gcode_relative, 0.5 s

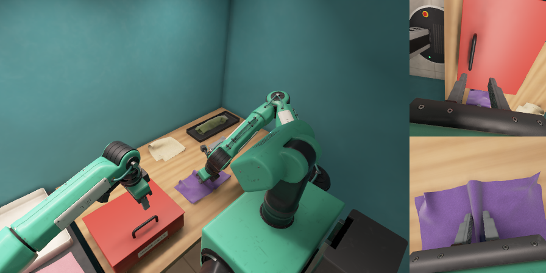R 465 -161 17, 41 -1 -91, -2 -100 0, 20. L 404 173 213, 1 -15 -99, 100 1 1, 39. Base. Camera -63 374 841, 56 -56 -61, -69 -72 3

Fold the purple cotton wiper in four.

T1 G91 G1 X0.1 Y0.1 Z-0.9 A-0.1 B0.2 C-0.4 S11.3
